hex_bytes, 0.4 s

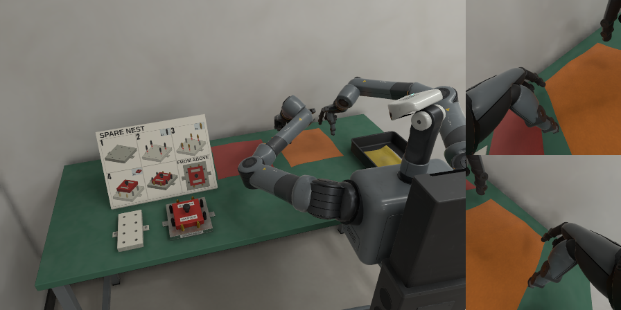R 382 872 1430, 1 100 0, -26 0 97, 58, tips 17 -4 124, 28 97 125, 6 44 75, -13 40 66. L 185 871 1378, 0 100 -1, 27 -1 -96, 58, tips 16 4 124, 28 -96 125, 6 -44 75, -13 -40 67. Base. Camera 1778, -3 58 82, 100 6 0

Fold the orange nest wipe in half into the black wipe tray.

7CA81A97F8077FF81E65B8008008008008008008008008008008008008457C09827FE7FE82065B800800800800800800800800800800800800800800800
